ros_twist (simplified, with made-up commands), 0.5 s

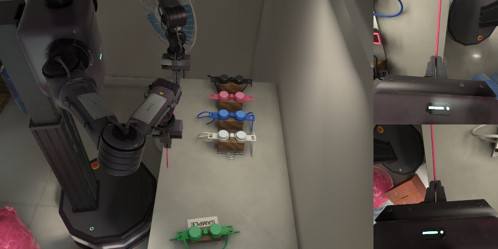R 326 -210 103, 3 9 -100, 98 -19 1, 3. L 394 110 104, -2 -10 -100, -97 23 -1, 3. Base. Camera 304 -945 1057, 8 65 -76, 99 -13 -1

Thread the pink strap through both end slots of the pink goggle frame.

right_twist: {linear: {x: 0.087, y: 0.062, z: 0.184}, angular: {x: 0.37, y: -0.08, z: -0.20}}
right_gripper: {position: 0.000}
left_twist: {linear: {x: 0.032, y: -0.011, z: 0.184}, angular: {x: -0.38, y: 0.06, z: 0.22}}
left_gripper: {position: 0.000}
cmd_vel: {linear: {x: 0.000, y: 0.000}, angular: {z: 0.000}}
